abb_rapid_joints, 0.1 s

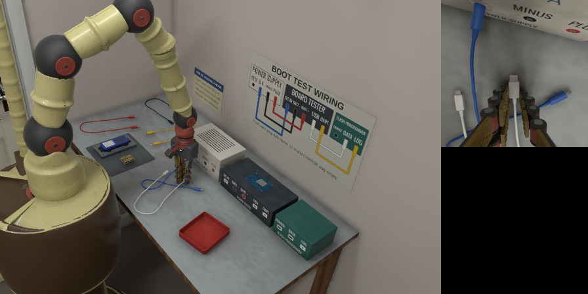R joints -6 15 40 106 0 18 -21, 474 50 20, 1 0 -100, 47 -89 1, 15. Torso joints 239. Base. Camera -39 -1039 1065, 42 69 -59, 88 -47 8
MoveAbsJ [-6.4,15.2,40.4,105.6,-0.4,17.8,-20.9], vmax, fine, tool0;
g_MoveTo 14.7;
Set_torso [239.0];
Set_base [0.0,0.0,0.0];

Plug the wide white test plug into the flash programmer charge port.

MoveAbsJ [-5.2,11.9,39.0,107.5,-0.4,20.6,-21.9], vmax, fine, tool0;
g_MoveTo 0.1;
Set_base [0.1,0.1,0.0];
